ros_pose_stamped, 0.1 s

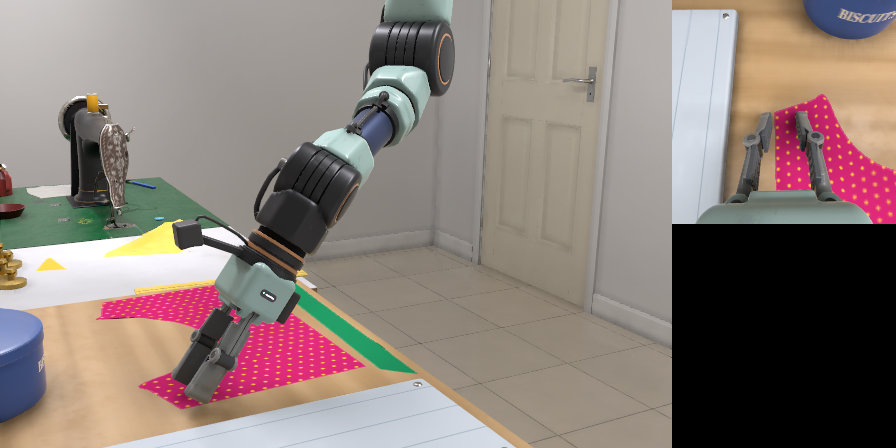R 477 -62 24, 50 -33 -80, -55 -84 0, 31. Base. Camera 1035 395 357, -86 -46 -24, -47 88 0
pose: {position: {x: 0.4768, y: -0.0616, z: 0.0243}, orientation: {x: 0.909, y: -0.271, z: 0.305, w: 0.090}}
gripper: {position: 0.0314}
base: {forward: 0.0000, left: 0.0000, turn_left: 0.000}

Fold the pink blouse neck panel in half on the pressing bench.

pose: {position: {x: 0.4768, y: -0.0616, z: 0.0194}, orientation: {x: 0.909, y: -0.272, z: 0.304, w: 0.091}}
base: {forward: 0.0000, left: 0.0001, turn_left: 0.000}
